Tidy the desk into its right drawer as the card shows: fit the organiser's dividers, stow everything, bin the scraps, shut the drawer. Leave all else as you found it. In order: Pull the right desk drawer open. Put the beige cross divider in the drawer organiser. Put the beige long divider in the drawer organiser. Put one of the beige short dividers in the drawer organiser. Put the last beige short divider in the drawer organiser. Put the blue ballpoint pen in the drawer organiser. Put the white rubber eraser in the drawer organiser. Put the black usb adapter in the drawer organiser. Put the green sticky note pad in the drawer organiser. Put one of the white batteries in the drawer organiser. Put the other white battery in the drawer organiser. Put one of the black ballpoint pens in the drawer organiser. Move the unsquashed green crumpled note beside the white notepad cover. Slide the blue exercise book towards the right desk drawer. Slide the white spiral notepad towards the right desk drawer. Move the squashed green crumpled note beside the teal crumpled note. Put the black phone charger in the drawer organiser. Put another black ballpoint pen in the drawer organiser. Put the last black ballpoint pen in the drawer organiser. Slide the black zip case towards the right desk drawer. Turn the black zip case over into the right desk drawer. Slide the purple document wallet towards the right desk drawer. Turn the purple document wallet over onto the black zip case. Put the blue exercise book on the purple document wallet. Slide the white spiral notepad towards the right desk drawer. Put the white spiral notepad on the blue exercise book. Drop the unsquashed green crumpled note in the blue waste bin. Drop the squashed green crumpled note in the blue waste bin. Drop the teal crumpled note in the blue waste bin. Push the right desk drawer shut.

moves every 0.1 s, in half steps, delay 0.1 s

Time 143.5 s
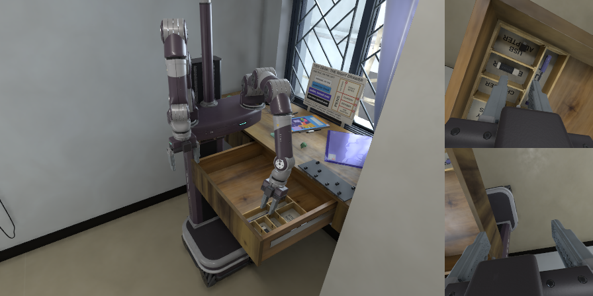C532 R465660472500600500414500450094e462539501 L552703455475596485427492568049e556592497

L608382574492424525530
L616388578489418522500
L621400583486416515500
L627410593486414509500
L628424603487412503500
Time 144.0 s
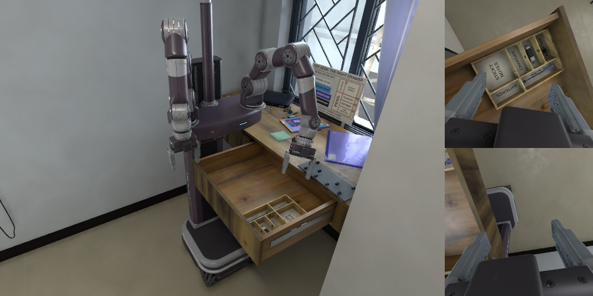C532 R465660473500600500414500450094e462539501 L582674475479587455402479504094e575564523

L630436614488412497500
L624448629491412494500
Re500500498 L617460644496414491500e469474600
Re501500496 L606470657501414488500e457486589
L591480668505416489500e465486572
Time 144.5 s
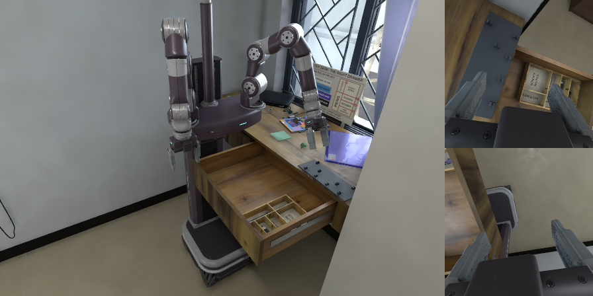C532 R465660473500600500414500450094e462539501 L615660508523582447427479436094e574552552

L566492677510418494500e477484556
L542504684515418499500e486486544
Re499500504 L510518689521422509500e501488539
L476532687522430519500e508492539
L441544677524446528500e511502543
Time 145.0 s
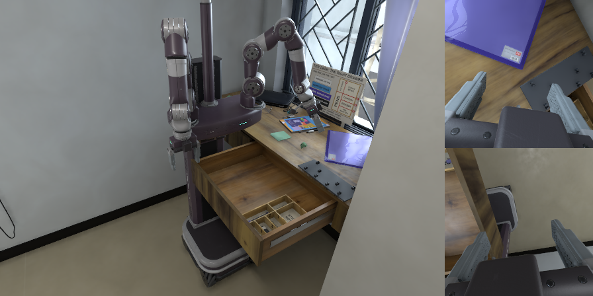C532 R465660473500600500414500450094e462539500 L626661555548586483487488402094e571548567

Re499502504 L414552661521460535500e519508552
L389560645513468544500
L376568632503466548500
L366572619495456550500
L382564596490452543500
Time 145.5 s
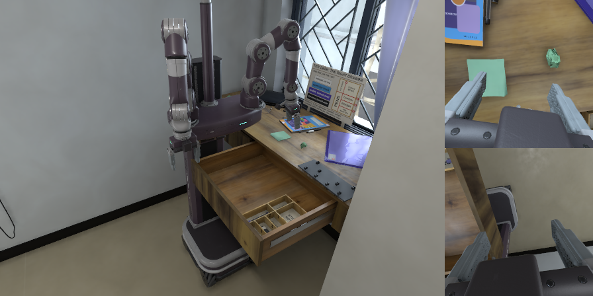C532 R465660473500600500414500450094e462539501 L600677592516599503523499403094e578551583

L427534557492468525500
L479504522498488510500
L501492504
hold
hold
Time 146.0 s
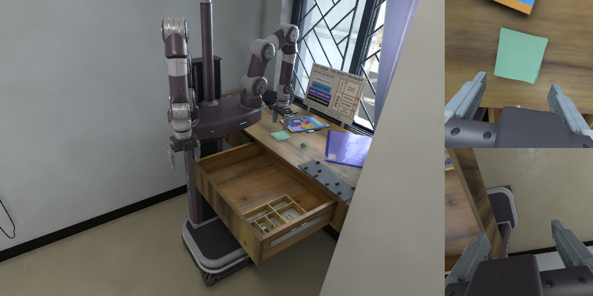C532 R465660473500600500414500450094e462539501 L587684602500600500541500409094e581558598

hold
L501498504
L501498504
hold
hold
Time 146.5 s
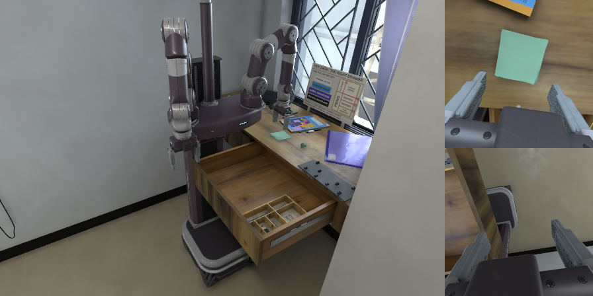C532 R465660473500600500414500450094e462539501 L587684603500600500541500409094e580558598

L506524501
L513552505
Re500500498 L515564507e508566502
Re501500496 L513560507e502562498
Re501500496 L507550504e502552500
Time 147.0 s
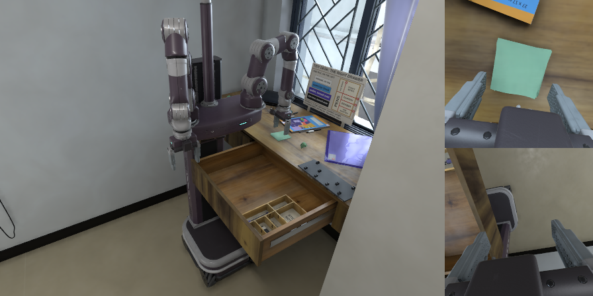C532 R465660473500600500414500450094e462539501 L590695604499600500541500409094e583567599

L502538500
L500524500
L500512502
hold
hold
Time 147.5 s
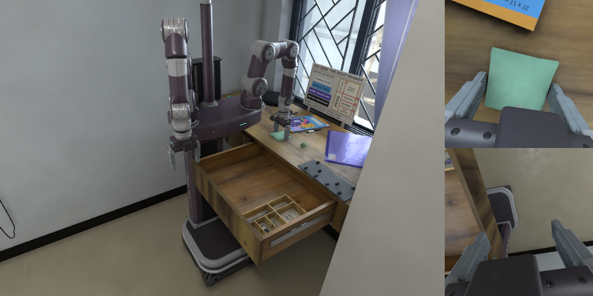C532 R465660473500600500414500450094e462539500 L591703604500600500541500409094e584576600

hold
L498500498500502498460
L500500498500502500460
L500498500500500500460
L500498500500500500460
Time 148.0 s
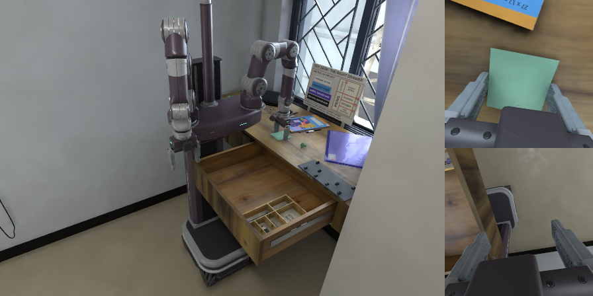C532 R465660473500600500414500450094e462539500 L591703604500600500540500409087e584576600

L498500500500500500490
L498500500500500500490
L498498500500500500490
hold
hold
hold
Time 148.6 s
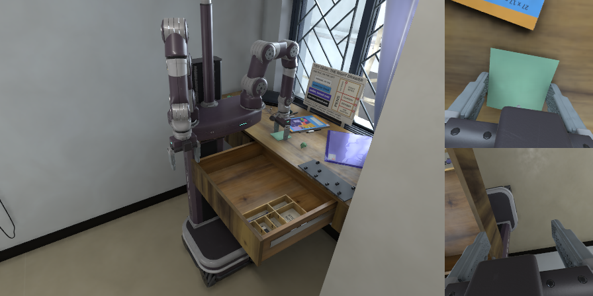C532 R465660473500600500414500450094e462539500 L591703604500600500541500409087e584576600

hold
hold
hold
L498500498
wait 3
L498462500
Re500500498 L501428496500500502500e501430494
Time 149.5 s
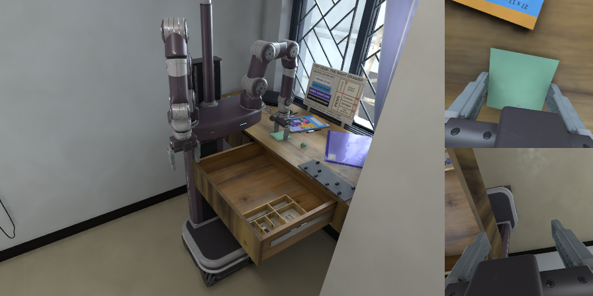C532 R465660473500600500414500450094e462539500 L590702604500600500541500409087e584576600

Re500500500 L509424479496508509500e532426495
L519438461492516517500
L537462435493528515500
L556486406496540507500
L558498382498550502500
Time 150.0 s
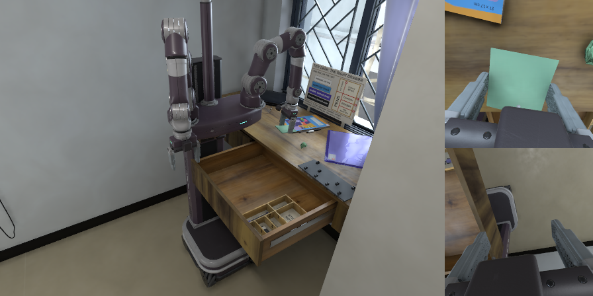C532 R465660473500600500414500450094e462539500 L597687594491600497527500404087e589561593

L544500371498552498500
L521498365498552498500
L500498367497552497500
L481498366497552497500
L466498369497552497500
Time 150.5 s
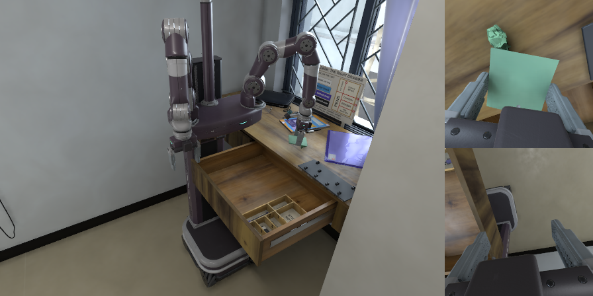C532 R465660473500600500414500450094e462539500 L604687560492600503480501402087e594562564

L453498372497550497500
Re500500502 L442500376495548497500e455500401
L444500378494544499500
L452500376494540499500
L464500369496536499500
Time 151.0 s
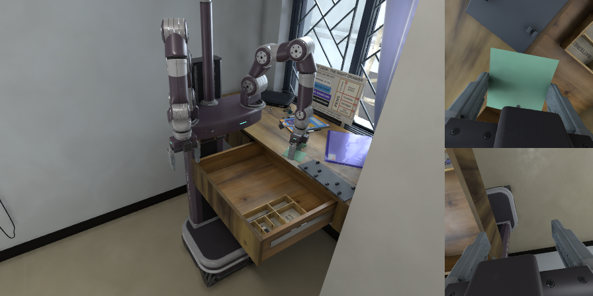C532 R465660473500600500414500450094e462539501 L591687526497600504441502419087e583562536

L473498365496530499500
L481498360494528499500
L483500361494526499500
L483502361494524499500
L484504363494524499500
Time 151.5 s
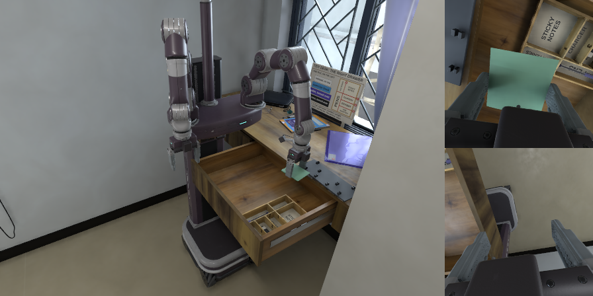C532 R465660472500600500414500450094e462539501 L585687490500600503422502438087e571567518

L487526388494522501500
L490556420496516501500
L494578454496508499500
L498586481496504499500
L498590498
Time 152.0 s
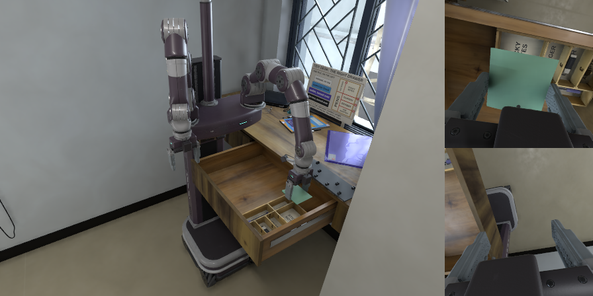C532 R465660472500600500414500450094e462539501 L583700468500600501414501449087e568583505

L500590502
L500588502
L500588502
L500564502
L500526502
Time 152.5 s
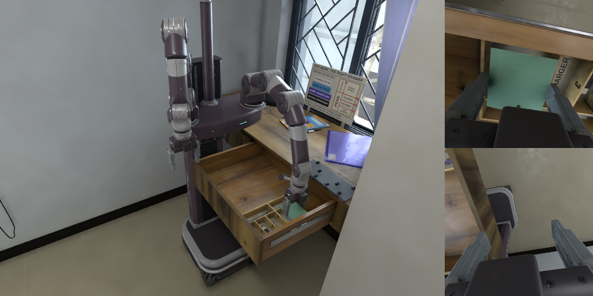C532 R465660472500600500414500450094e462539501 L582724468499600501414500449087e569605501

hold
hold
hold
hold
L498500500496500507500
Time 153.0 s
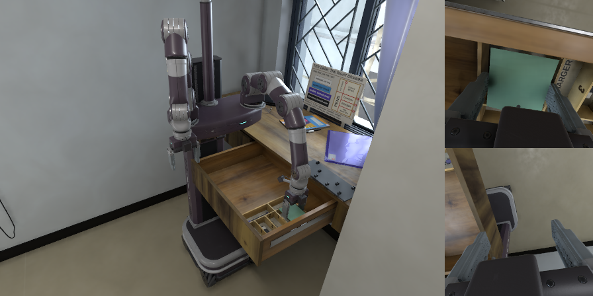C532 R465660473500600500414500450094e462539501 L582725468500600500414500449087e570608500

L496502499491500514500
L498508502491500514500
L500514502494500509500
L505512505
L509506506
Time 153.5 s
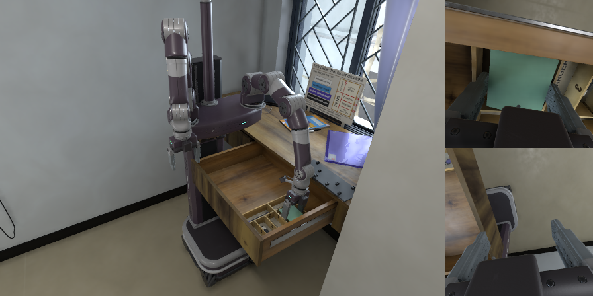C532 R465660473500600500414500450094e462539501 L582728468491599495414490450087e573610502

L507502506503500495500
L501504504507500489500
L500506502507500487500
L500508502507500489500
L498510502504500493500
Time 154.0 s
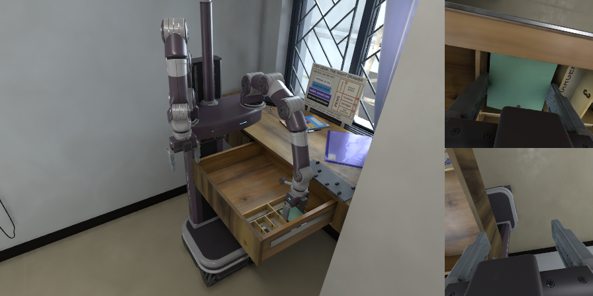C532 R465660472500600500414500450094e462539501 L583729469498600499414498449087e572611501

L498512500
L498514500
L498512502
L498506502
L500502502
